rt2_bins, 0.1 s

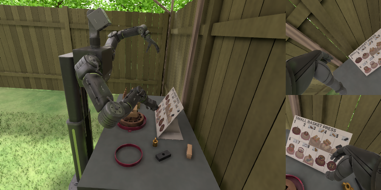R 437 -48 223, 2 45 -89, 100 -2 2, 35, tips 12 16 104, 20 63 106, 5 64 105, -9 34 55, -18 33 50. L 431 373 560, 0 0 -100, -100 0 0, 81, tips 13 10 103, 18 -89 104, 3 -90 105, -11 -90 102, -24 -88 86. Base. Camera 381 -974 715, -1 92 -39, 100 3 5

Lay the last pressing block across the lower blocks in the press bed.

0 128 127 128 128 128 128 143 128 128 128 128 128 128 128 128 128 128 128 128 128 128 128 128 127 128 128 128 128 0 128 128 128 128 128 128 128 128 128 128 128 128 128 128 128 138 116 128
